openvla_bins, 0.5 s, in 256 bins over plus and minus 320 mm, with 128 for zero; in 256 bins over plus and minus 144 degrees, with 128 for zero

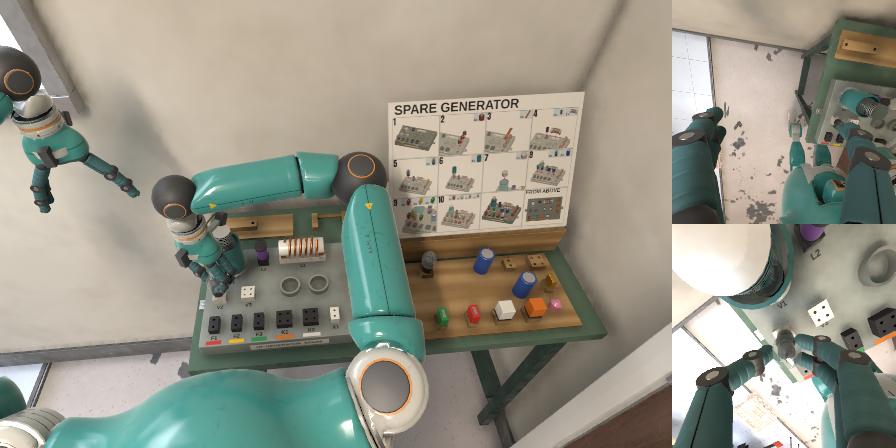R -251 114 824, 3 67 74, 91 29 -30, 20, tips 0 -18 144, 12 19 145, -12 20 146. L -447 -51 730, 1 66 75, 98 -14 11, 126, tips 0 75 145, 12 -74 147, -12 -74 147. Base. Camera 1621, -1 -66 -75

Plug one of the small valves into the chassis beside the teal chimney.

128 131 132 128 128 128 12 128 128 128 128 128 128 128 128 128 128 128 128 128 128 128 255 128 128 128 128 128 128 128 128 128 128 128 128
